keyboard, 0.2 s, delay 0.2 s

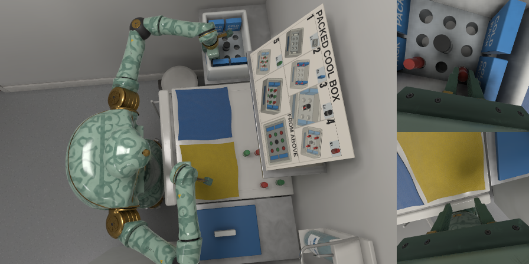R -48 1126 46, 0 100 0, 5 0 -100, 50. L 86 1198 618, 26 97 2, 9 0 -100, 20. Base. Camera 1277, 0 98 21, 100 0 0

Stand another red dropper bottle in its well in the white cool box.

L> f3 x20
